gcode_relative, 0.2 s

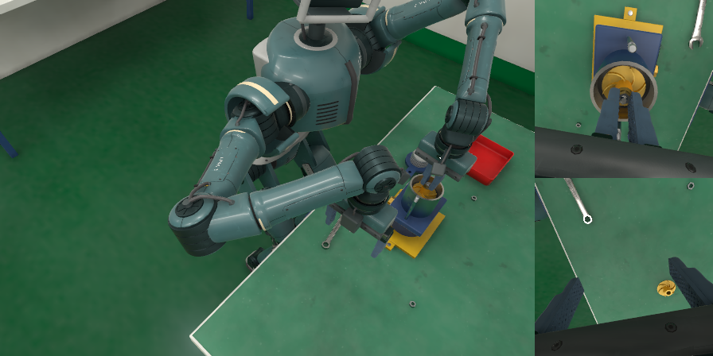R 361 -274 232, 0 0 -100, 100 1 0, 100. L 406 -8 187, 0 -1 -100, -100 8 0, 12. Base. Camera 488 -670 912, -41 45 -79, 74 68 0

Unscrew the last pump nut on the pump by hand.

T2 G91 G1 X0.5 Y-0.7 Z0.1 A-0.2 B-0.2 C-8.4 S27.2
